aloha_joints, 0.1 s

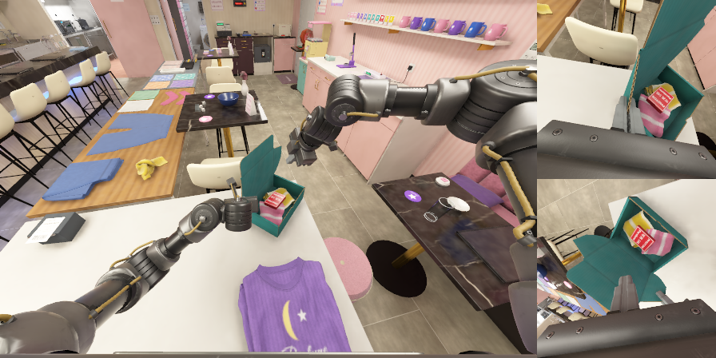R joints 106 22 -105 97 -56 -5 60, 628 -75 355, 40 30 -87, -86 -20 -46, 0. L joints 34 15 -47 114 -42 -98 96, 562 102 213, 76 10 -65, 13 -99 0, 2. Torso joints 839. Base. Head 0 45. Camera 130 1 757, 71 0 -71, 0 -100 0
[0.585, 0.258, -0.825, 1.983, -0.738, -1.718, 1.673, 0.02, 1.856, 0.376, -1.834, 1.686, -0.980, -0.085, 1.056, 0.00, 0.839, 0.000, 0.000, 0.000, 0.001, 0.785]

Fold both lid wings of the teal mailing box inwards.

[0.588, 0.260, -0.832, 1.984, -0.739, -1.723, 1.681, 0.00, 1.801, 0.385, -1.901, 1.608, -0.945, -0.099, 0.857, 0.00, 0.839, 0.000, 0.000, 0.000, 0.002, 0.785]
